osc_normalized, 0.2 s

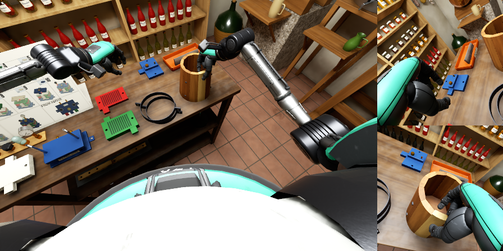R 539 -131 1005, -7 22 -97, 97 22 -2, 21, tips 15 22 124, 15 72 126, 6 44 74, -10 41 65, -22 40 58. L 552 175 1066, 32 -19 -93, -81 46 -37, 15, tips 15 -25 125, 15 -68 126, 6 -43 75, -10 -40 66, -21 -39 59. Base. Head -8 62. Camera 66 -9 1459, 46 -7 -89, -14 -99 0

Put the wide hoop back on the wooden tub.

[-0.035, 0.003, 0.169, 0.014, -0.001, -0.028, 0.57, 0.000, 0.000, 0.000, 0.000, 0.000, 0.000, 0.000, 0.000, 0.000, 0.000, 0.000, 0.000, 0.000, -0.006, 0.007, -0.019, 0.023, -0.070, -0.024, 0.074, 0.036, 0.69, 0.000, 0.000, 0.000, 0.000, 0.000, 0.000, 0.000, 0.000, 0.000, 0.000, 0.000, 0.000, 0.000, 0.000, 0.000, 0.000, 0.000, 0.000, 0.000, 0.000]
